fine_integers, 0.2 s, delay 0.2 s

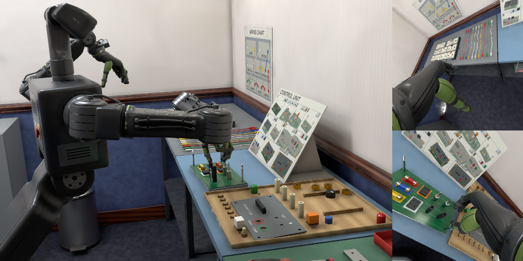R 483 -46 108, -1 -3 -100, 98 -20 -1, 31, tips 15 24 124, 24 70 125, 6 70 125, -10 40 66, -22 39 59. L 300 501 321, -1 0 -100, -94 -35 1, 96, tips 15 12 123, 21 -106 124, 4 -106 125, -13 -107 122, -28 -104 102. Base. Camera -176 -1339 579, 40 88 -25, 90 -42 -5
48255,-4637,10801,24178,19846,-462,3109,1517,2399,12423,2354,6990,12521,615,7026,12494,-983,4041,6580,-2158,3902,5943,29998,50093,32094,25720,-17935,-38,9600,1506,1199,12309,2109,-10565,12424,399,-10619,12530,-1252,-10690,12154,-2813,-10437,10222,0,0,0

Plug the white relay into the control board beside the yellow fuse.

45851,-11481,10746,24207,19855,-448,3329,1516,2249,12421,2354,7102,12565,614,7103,12492,-981,3944,6612,-2147,3900,5889,30002,50096,32097,25729,-17940,-30,9600,1506,1199,12309,2109,-10565,12424,399,-10618,12530,-1252,-10690,12154,-2813,-10437,10222,19,5,-2
